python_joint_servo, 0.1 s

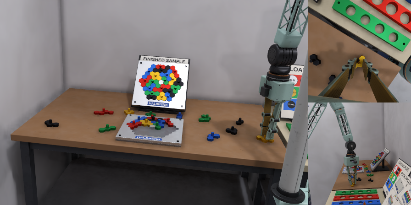R joints -17 28 138 0 14 85, 507 145 40, 0 0 -100, -93 -37 0, 26. Torso joints 94. Base. Camera -824 518 609, 94 9 -34, 11 -99 5
arm.servo_j([-0.294, 0.487, 2.415, 0.005, 0.240, 1.476])
arm.gripper.move(0.026)
torso.move(0.094)
base.move(0.000, 0.000, 0.000)

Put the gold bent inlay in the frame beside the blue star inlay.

arm.servo_j([-0.294, 0.488, 2.415, 0.004, 0.241, 1.478])
arm.gripper.move(0.000)
